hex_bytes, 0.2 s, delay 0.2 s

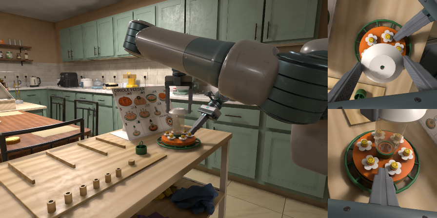R 141 286 971, -66 70 -27, -38 0 93, 0. L 72 166 943, 0 100 0, 96 0 -27, 95. Base. Camera 1154, 0 17 99, 100 0 0

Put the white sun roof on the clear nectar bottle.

800800800800800800FFF7FB80383A800800800485800800800
